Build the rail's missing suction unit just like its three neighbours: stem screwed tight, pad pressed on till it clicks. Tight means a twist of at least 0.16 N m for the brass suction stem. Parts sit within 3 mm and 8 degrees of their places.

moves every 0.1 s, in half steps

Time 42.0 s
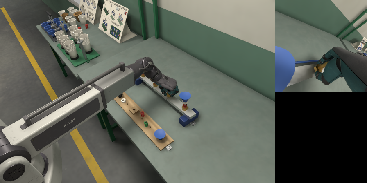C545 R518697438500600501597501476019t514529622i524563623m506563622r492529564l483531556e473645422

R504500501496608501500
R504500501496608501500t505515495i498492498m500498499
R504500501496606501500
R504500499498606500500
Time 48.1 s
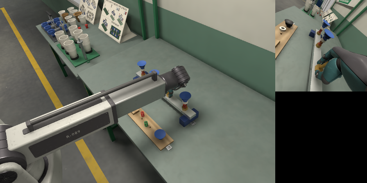C545 R517697438499600499491501600019t516531622i525564623m506565622r492530573l484531564e506645399

R504500499502608498500t501522491m499489496r500499496l501499496
R504500497500610498500t501521491i497487497m500490496r500499496l500499496
R504500497500610498500t500520492r500499496
R504502499500608498500t500519493m500491497r500499496
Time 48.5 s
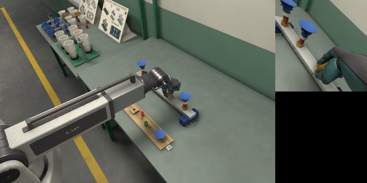C545 R517697438499600500567501574019t517530622i524564623m506565622r492529569l483530559e485645399

R504502497498606498500t499517493i498488497m500492497r500499496l501501499
R504500497498608498500i498489497r500500496l501501499
R504500497498610498500t499517494
R504500497498610498500t499519493l500501499
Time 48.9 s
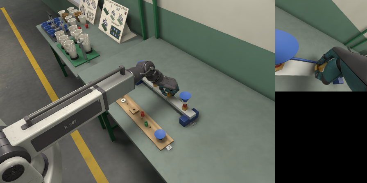C545 R518697438499600501600501502020t516530621i525564623m506565622r492528566l484530557e474645413

R504500497498610498500t500523491i497487497m499490496r500500497
R504500497498610498500t500526489i497485496m499489495
R504500497498610498500
R501500496498610500500t501525490i498486496m500489496
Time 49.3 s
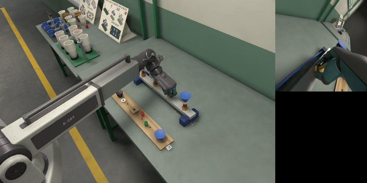C545 R518697438501600501568500427019t515530622i524563623m506565622r492528564l483531556e478645434

R501500496498610502500t501524490i498487497m500490496
R502500498498610502500
R502500498498604502500t501523490i497489497m500491496
R502500498499568504500t501521492i497491498m500492497
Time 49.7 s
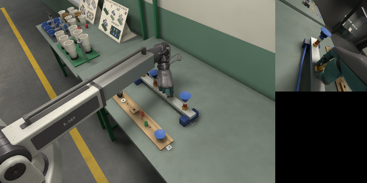C545 R518697438502600500498500400019t513530621i524561623m506565622r492528564l483531556e495646447

Rt502518493i498493498m500492497
R500498498500504502500t503517494m500493497
hold
Ri498494499m500493498
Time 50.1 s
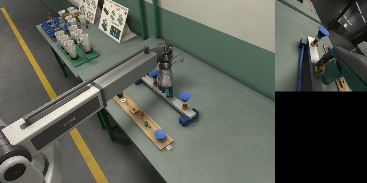C545 R518697438501600500492500400019t513529621i524562623m506565622r492528564l483531556e499646448

Rt502513496i499495499m500495498
R500500498t501505499i499498500m500498500r500500499
R500500498500498502500t500499500i500499500m500500499r500499500
Ri500501500m500501500r499500500
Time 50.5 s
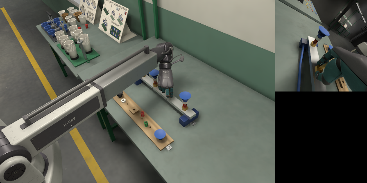C545 R518697438500600500493500400022t514528622i525563623m506566622r493528564l483531556e499646448

R500500498500496500500r500501500
R500500498500486500500t500499500i500501500m500501500r500501500
R500500500500474500500t500498500i500503500m500503500
R500500500502442502500t500494500i500511500m500507500r500500503l500500502
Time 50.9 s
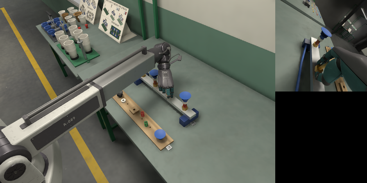C545 R518697438500600500510500400026t514526622i525565623m506568622r493529565l483531557e496646448

R500500498502410502500t500494500i499512499r499501507l499500508
R501500496502394500500t501497500i499507499r499501505l500499508
R502498498502390498500i499501499m500501500l500500505
R500498500502388498500i500499500r500501503l500500502
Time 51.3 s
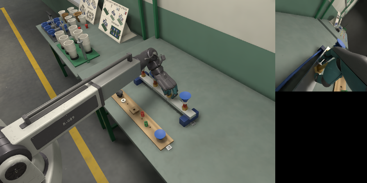C545 R518697438499600500577501437037t514522622i524574622m506574622r492530571l482531564e480645436

R500500500502390500500r500501503l500501502
R502500498502388500500r500501503l500501502
R502498498502390500500r499501503l500501502
R502498498504390499500i500499500r499501503l500501502
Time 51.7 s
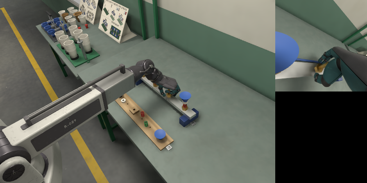C545 R517698438499600498599502516037t515522622i524574623m506574622r491531575l482532566e473645416

R502498498504394499500r500501503l500501505
R503498495504396499500r500500502
R504498497504396501500
R504498497504394501500
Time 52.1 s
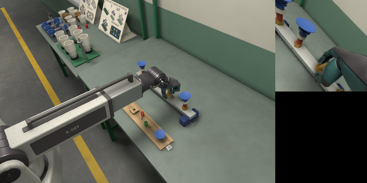C545 R517698438500600498559502581036t515522622i524573623m506574622r491531579l482532570e482645401

R504498497504390501500
R504496499505390503500
R504496499505390503500
R506498499503388504500
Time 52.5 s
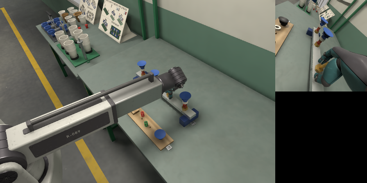C545 R517698438501600499479501598036t515522622i524573623m506574622r491531579l482532570e503645398

R506498499503390504500
R504498499503390504500
R504498497500390502500
R504498497498388502500
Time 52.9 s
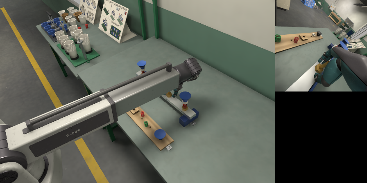C545 R518698438502600500414501551036t515522622i524573623m506574622r491531579l482532570e521646411

R502498500498390502500
R502498502499422504500
R502498500498468502500
hold
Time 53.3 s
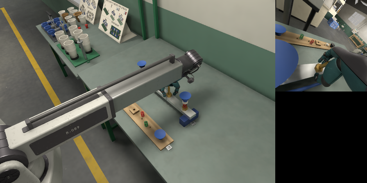C545 R518698438501600500400500508036t515522622i524573623m506574622r491531579l482532570e525646425

R502498498
Ri500502500
Rt500504500i500498500m500497500
Rt500507500i500494500m500493500
R502498498500502500500t500510500i500490500m500490500
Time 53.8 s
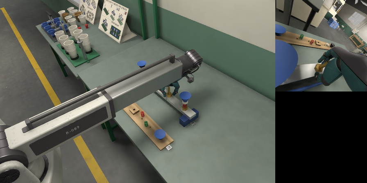C545 R518697438500600500400500508028t515526622i524569623m506569623r491531579l482532570e525646426

Rt500504500i500492500m500496500
R502500498500510502500t500498500i500497500m500496500
R502500498500522502500t501509497i499498499m500495498r500500498
R502500498500552500500t503523492i498491498m500489496r500499496l501499497
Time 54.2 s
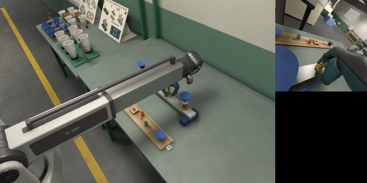C545 R518697438500600500402500521022t515529621i524566623m506566623r491531578l482532570e526646423

R500500498500586498500t504531487i497486496m499484493l501499496
R500500498500604498500t504532485i497483495m499482492r500499496l502499496
R500500498502610500500t505535482i497482494m499481491r500499496l502500496
R500500500502610500500r500499496l501500496
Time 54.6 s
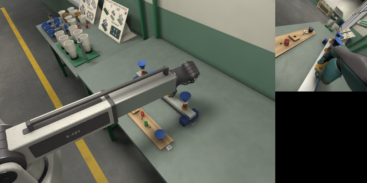C545 R518697438500600499446500584019t515531621i523564622m506565622r491530574l483531564e517646406

R502500500500610498500t504533483r500499496l501499496
R502500502500610498500t503531484i498484495m499483492r500499496l500499496
R502500502502610498500t502529486i498485496m499484493r500499496l501500496
R504500499500608498500t502526488i499488496m500487494r500499496
